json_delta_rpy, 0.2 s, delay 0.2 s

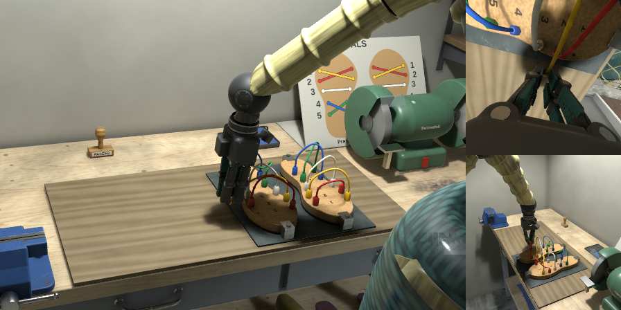R 746 -189 926, 4 8 -100, -95 32 -2, 13. Camera -190 627 1652, 67 -58 -46, -62 -78 8

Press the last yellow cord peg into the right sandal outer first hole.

{"arm": {"position": {"x": -18.6, "y": -6.6, "z": 0.1}, "rotation": {"roll": -9.4, "pitch": 2.2, "yaw": 4.3}, "grip": 0.00}}
